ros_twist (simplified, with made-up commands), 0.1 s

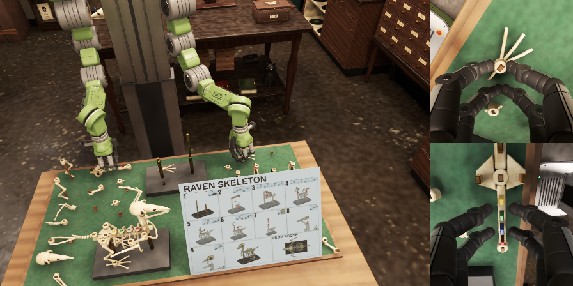R 430 -152 52, -1 1 -100, -100 1 1, 19, tips 18 -18 146, 18 17 146, -18 17 146, -18 -17 146. L 468 380 36, 4 4 -100, 80 60 5, 12, tips 18 12 146, 18 -15 146, -18 -5 146, -18 7 146. Base. Camera 1360 178 979, -72 8 -69, 14 99 -4

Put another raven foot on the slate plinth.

right_twist: {linear: {x: 0.000, y: 0.000, z: 0.000}, angular: {x: 0.00, y: 0.00, z: 0.00}}
right_gripper: {position: 0.019}
right_thumb: {thumb_x: 0.000, thumb_y: 0.000, thumb_z: 0.000}
right_index: {index_x: 0.000, index_y: 0.000, index_z: 0.000}
right_middle: {middle_x: 0.000, middle_y: 0.000, middle_z: 0.000}
right_ring: {ring_x: 0.000, ring_y: 0.000, ring_z: 0.000}
left_twist: {linear: {x: 0.000, y: 0.000, z: 0.030}, angular: {x: 0.00, y: 0.00, z: 0.00}}
left_gripper: {position: 0.000}
left_thumb: {thumb_x: 0.000, thumb_y: 0.000, thumb_z: 0.000}
left_index: {index_x: 0.000, index_y: 0.000, index_z: 0.000}
left_middle: {middle_x: 0.000, middle_y: 0.000, middle_z: 0.000}
left_ring: {ring_x: 0.000, ring_y: 0.000, ring_z: 0.000}
cmd_vel: {linear: {x: 0.000, y: 0.000}, angular: {z: 0.00}}
